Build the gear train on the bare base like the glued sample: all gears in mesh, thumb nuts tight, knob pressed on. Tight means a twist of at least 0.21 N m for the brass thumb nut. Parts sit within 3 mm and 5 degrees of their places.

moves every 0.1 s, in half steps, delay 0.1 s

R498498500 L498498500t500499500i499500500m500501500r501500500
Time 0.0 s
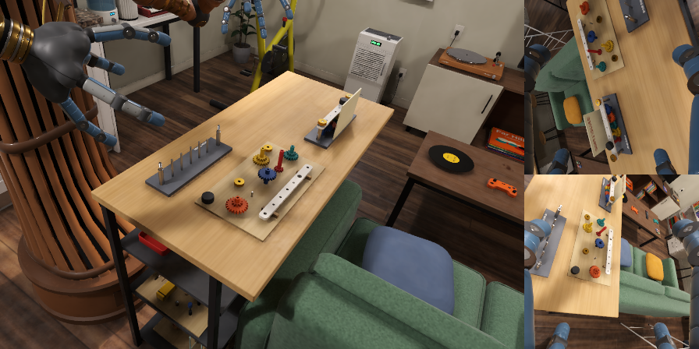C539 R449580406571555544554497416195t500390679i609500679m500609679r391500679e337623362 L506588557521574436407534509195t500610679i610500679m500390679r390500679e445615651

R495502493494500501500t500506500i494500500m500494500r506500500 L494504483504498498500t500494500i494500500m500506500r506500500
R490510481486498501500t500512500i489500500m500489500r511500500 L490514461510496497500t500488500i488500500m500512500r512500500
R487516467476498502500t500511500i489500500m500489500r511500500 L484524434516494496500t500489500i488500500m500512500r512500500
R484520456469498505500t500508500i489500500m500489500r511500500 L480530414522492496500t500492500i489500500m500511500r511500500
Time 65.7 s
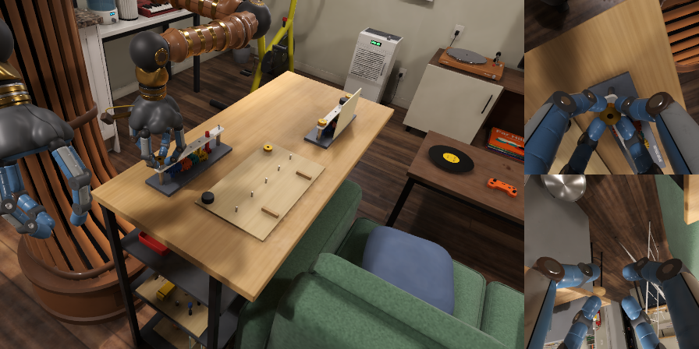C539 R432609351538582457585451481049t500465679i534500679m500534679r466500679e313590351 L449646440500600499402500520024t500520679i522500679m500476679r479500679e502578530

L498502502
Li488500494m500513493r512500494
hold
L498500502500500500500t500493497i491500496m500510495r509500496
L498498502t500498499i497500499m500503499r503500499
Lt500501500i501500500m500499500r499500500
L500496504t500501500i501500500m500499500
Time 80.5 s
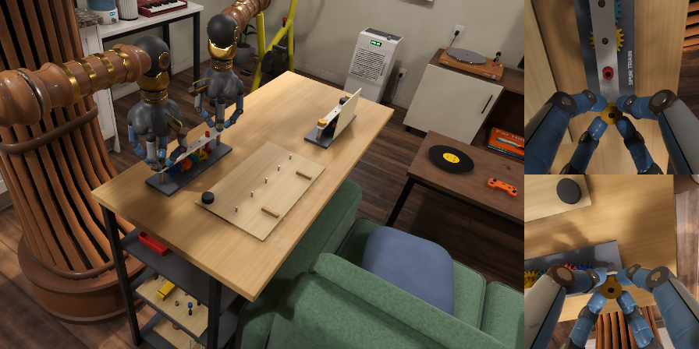C539 R449647440500600500400500502027t500476680i523500680m500523680r476500680e387570356 L484647492500600500401500488024t500522679i522500679m500478679r478500679e504566593

R498500502500588500500t500511495i487501493m499488493r514499493e502512502 L498500500500588500500e500490498
R498498502500590500500m498487493 L498500502500590500500
R498498502500592500500e502512502 L498500502500590500500
R498498502500592500500 L498500500500590500500
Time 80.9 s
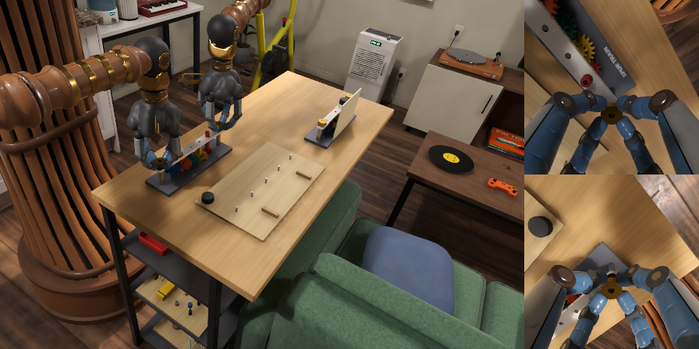C539 R449647440500600500420500560024t500479679i521500679m501522679r477501679e387572356 L484647492500600500412500548024t500522679i522500679m500478679r478500679e504564593

R498498502500592500500m497487493r513498493 L498500502500590500500e501492494
R498498500500592500500 L498500502500590500500i486503493m502511494
R498498500500590500500e502510502 L498500500500590500500e503494492
R500498500500590500500 L498500502500590500500
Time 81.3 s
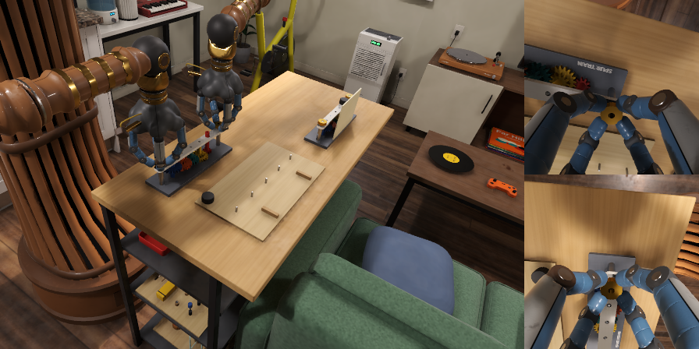C539 R449647440500600500479500598024t500479679i521500679m501523679r477501679e387576357 L484647492500600500463500593024t500522679i522500679m500478679r478500679e504562593

R500498500500592500500 L498500502500590500500e501492494
R500498500500594500500 L498500502500592500500
R500498500500594500500 L498500502500594500500
R500498500500596500500e502516502 L498500502500594500500e503494492
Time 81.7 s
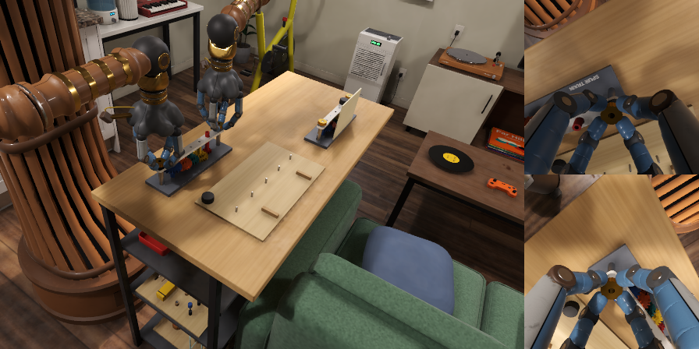C539 R449647440500600500548500588024t500479679i521500679m501523679r478501679e386579357 L484647492500600500532500595024t500522679i522500679m500478679r478500679e504560593

R498498500500596500500 L498500502500594498500
R498498500498596500500 L498500502500594498500
R500498498498596500500m496487494r512497494e500520504 L498500502502594500500e499494494
R500498498500596500500 L498500502502594500500
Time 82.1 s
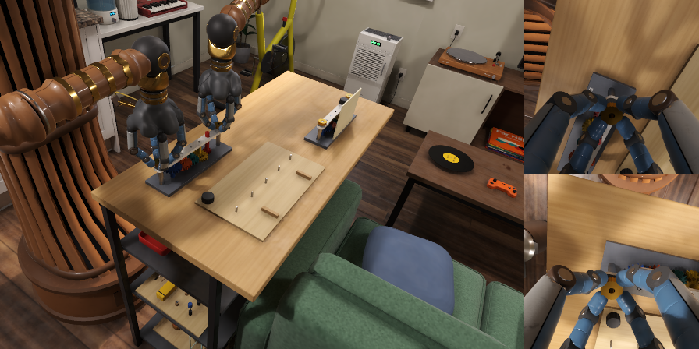C539 R449647440500600500594500533024t500479679i521500679m501523679r478501679e386583358 L483647492500600500587500549024t500522679i522500679m500478679r478500679e504559593

R498498498500596500500e498520504 L498500502500594500500e499494494
R498498498500596500500 L498500502500594500500
R498500498500596500500 L498500502500594500500
R498498498498596500500e498522504 L498500502500594500500e498496498
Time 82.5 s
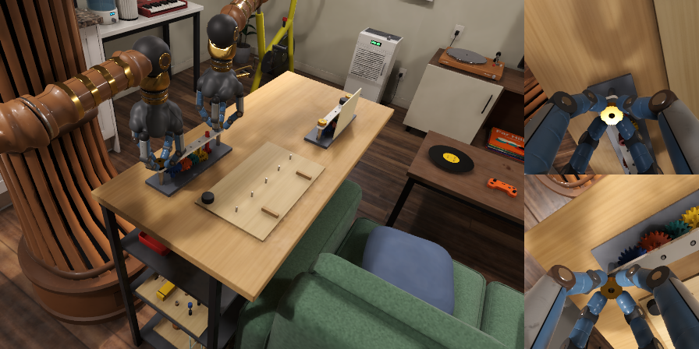C539 R450647440500600500592500461024t500479679i521500679m500522679r478500679e386588358 L483647492500600500598500479024t500522679i522500679m500478678r478500679e504557592

R496498500498596500500 L500500502500594500500
R496500500498596500500e498522504 L500500502500594500500e498496496
R496498500500594500500 L498500502500594500500
R496498500500594500500 L498500502500594498500e501496494
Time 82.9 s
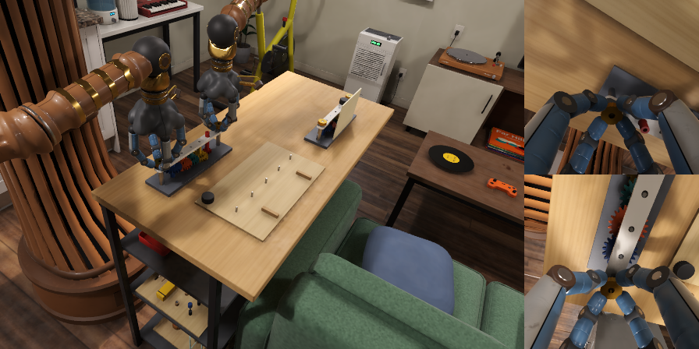C539 R450647440500600500541500409024t500478679i521500679m500522679r478500679e386593360 L483647492500600500559500419024t500522679i522500679m500478678r478500679e504556592

R496500500500596500500 L500500502500594500500
R496498500498584500500e499520506 L500500500500582500500i487501493
R496498500498546500500 L498500500500546500500
hold
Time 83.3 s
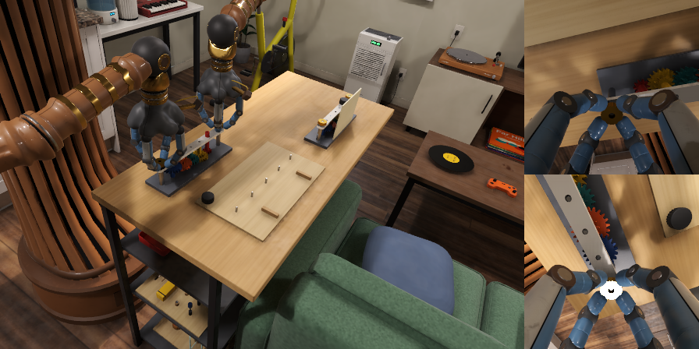C539 R450647440500600500473500404024t500478679i521500679m500522679r477500679e385599361 L483647492500600500494500400024t500522679i522500679m500478678r478500679e504555592

R496498500500502500500
hold
hold
Rt500506497i492501496m499492496r508499496e502488496 L498500502500500500500t500495498i491501496m500507497r509499496
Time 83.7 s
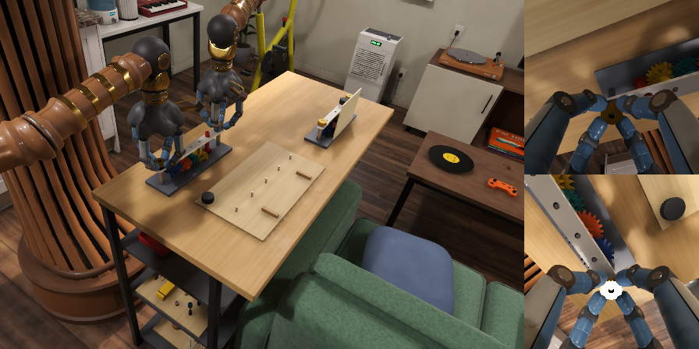C539 R450647440500600500467500406024t500478679i521500679m500522679r477499679e385599361 L483647492500600500488500401024t500522679i522500679m500478678r478500679e504555592

R496498500500496500500t500501499i498500499m500498499r502500499e503466490 L498500502500496500500t500499499i498500499m500502499r502500499
R496498500500468500500t500499500i501500500m500501500r499500500e505452488 L498500500500468500500t500501500i501500500m500499500r499500500e502500496
R496500500500436500500t500499500i501500500m500502500r499500500 L498500500500438498500t500501500i501500500m500498500r499500500
R496500502500420500500t500499500i502500500m500502500r498500500e503474494 L498500500500422498500t500502500i502500500m500498500r498500500
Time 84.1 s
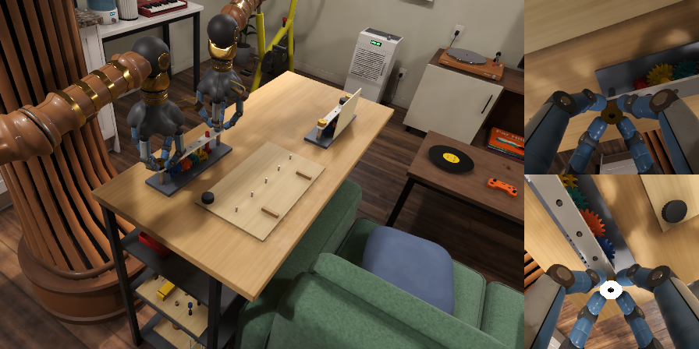C539 R450647440500600500476500403026t500477680i522500679m500523679r476499679e385593359 L483647492500600500498500400026t500524679i523500679m500477679r477500680e504555592

R498498502500412500500t500498500i502500500m500503500r498500500 L498500500500412500500t500502500i502500500m500498500r498500500
R498498500500408500500t500494499i505500499m500505500r494500500 L500498500500408500500t500505499i506500499m500495500r493500499e502506500
R498498500500406500500t500495500r496501500 L498498502500406500500t500504500r495500499
R498498500500406500500t500497500 L496498500500406500500i504500500e501504494
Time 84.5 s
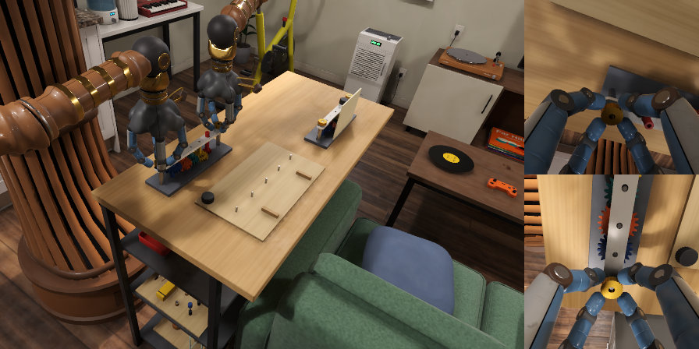C539 R449647440500600500540500409033t500473679i525500679m500526679r474499679e386587358 L484648492500600500559500419032t500527679i526501679m500475679r474500680e504556592

R498500500500406500500e504478496 L498498500500406498500
R498498500500406500500 L498498500500406498500m500499500
R498498500500406500500 L498498500500406500500
R498500502500406500500e502484498 L498500502500406500500e502510496
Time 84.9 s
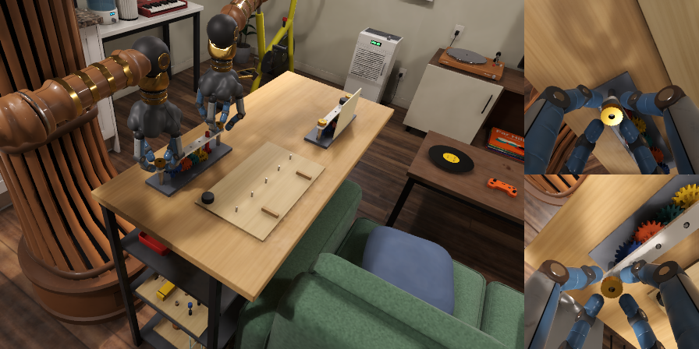C539 R450647440500600500591499459039t500470679i529500679m500529679r471500679e386582357 L484647492500600500598500479038t500529679i530501679m500471679r471500679e504557592

R498498502500408500500 L498498502500406500500
R498498500500408500500 L498498500500408500500e500506496
R498500500500406500500e504482500 L498500500500406500500
R498498500500406502500 L498498500500406500500
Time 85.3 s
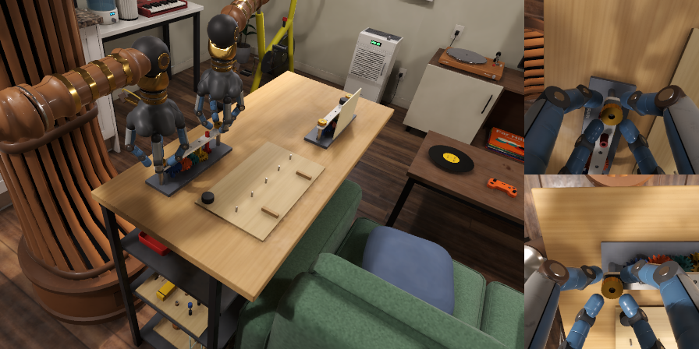C539 R449647440500600500596500529039t500470679i529500679m500529679r471500679e386579357 L484648492500600500587500549039t500530679i530501679m500471679r471500679e504559593

R498496500500406500500 L498498502500406500500
R498500502500406500500e504484500 L496500502500406500500
R498500502500406500500 L498498500500406498500
R498498502500406500500 L498498500500408498500e502506498
